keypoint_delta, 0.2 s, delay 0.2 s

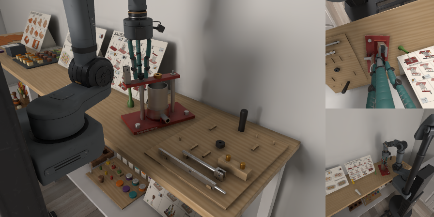R -85 332 897, 0 100 0, -95 0 32, 30. Base. Camera 546, 0 47 88, 100 0 0

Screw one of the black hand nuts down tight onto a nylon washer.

R501501500518499514482499486 B500500500
